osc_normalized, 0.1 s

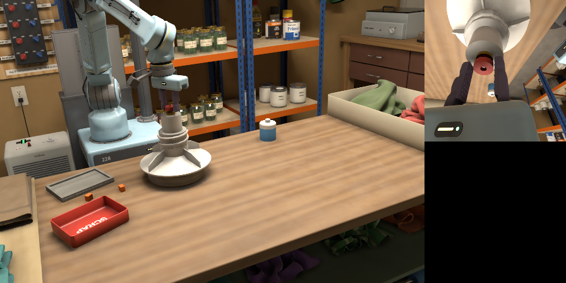R 536 94 211, 0 0 -100, -89 -45 0, 35. Base. Camera 1591 -224 521, -86 37 -37, 42 91 -6

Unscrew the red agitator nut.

[-0.001, 0.019, 0.001, 0.000, 0.000, -0.302, 0.02, 0.000, 0.000, 0.000]
